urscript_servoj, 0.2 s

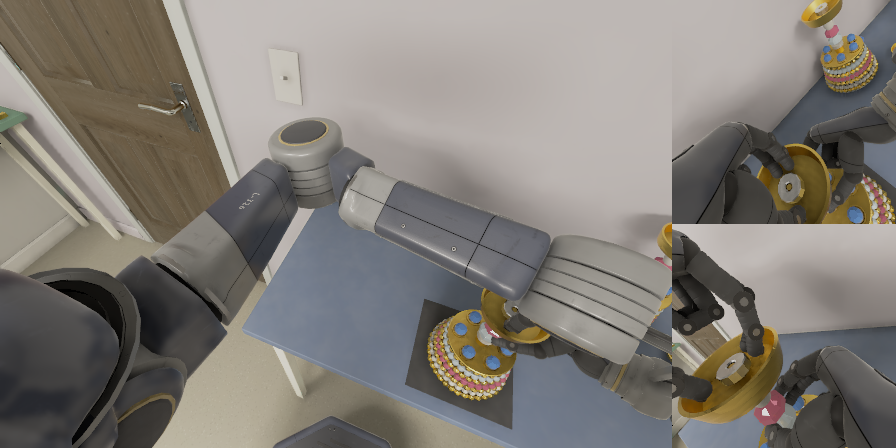R joints 94 69 -114 107 139 -43 -16, 369 -153 148, -24 88 -41, 97 26 0, 22, tips 15 28 124, 24 64 125, 6 67 125, -10 43 56, -22 42 51. L joints -12 90 -80 99 54 -101 88, 363 -147 231, 0 0 -100, -96 27 0, 37, tips 15 -21 124, 24 -72 125, 6 -72 125, -10 -40 66, -22 -39 59. Torso joints 590. Base. Camera 105 26 627, 60 23 -76, 36 -93 0
servoj([1.6417, 1.1956, -1.9890, 1.8619, 2.4312, -0.7432, -0.2838]) # right
rq_move(196) # right
set_thumb([0.015, 0.028, 0.124]) # right
set_index([0.024, 0.064, 0.125]) # right
set_middle([0.006, 0.067, 0.125]) # right
set_ring([-0.010, 0.043, 0.056]) # right
set_little([-0.022, 0.042, 0.051]) # right
servoj([-0.2038, 1.5721, -1.3944, 1.7248, 0.9369, -1.7630, 1.5284]) # left
rq_move(158) # left
set_thumb([0.015, -0.021, 0.124]) # left
set_index([0.024, -0.072, 0.125]) # left
set_middle([0.006, -0.072, 0.125]) # left
set_ring([-0.010, -0.040, 0.066]) # left
set_little([-0.022, -0.039, 0.059]) # left
set_torso([0.590])
set_base([0.000, 0.000, 0.0000])

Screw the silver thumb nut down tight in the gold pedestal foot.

servoj([1.6433, 1.1889, -1.9922, 1.8608, 2.4277, -0.7429, -0.2923]) # right
rq_move(236) # right
set_thumb([0.009, 0.042, 0.119]) # right
set_index([0.024, 0.060, 0.124]) # right
set_middle([0.005, 0.057, 0.121]) # right
set_ring([-0.011, 0.042, 0.056]) # right
servoj([-0.2005, 1.5753, -1.4005, 1.7243, 0.9419, -1.7535, 1.5308]) # left
rq_move(165) # left
set_thumb([0.015, -0.023, 0.124]) # left
set_index([0.024, -0.069, 0.125]) # left
set_middle([0.006, -0.069, 0.125]) # left
set_little([-0.021, -0.039, 0.059]) # left
set_base([0.000, 0.000, 0.0001])
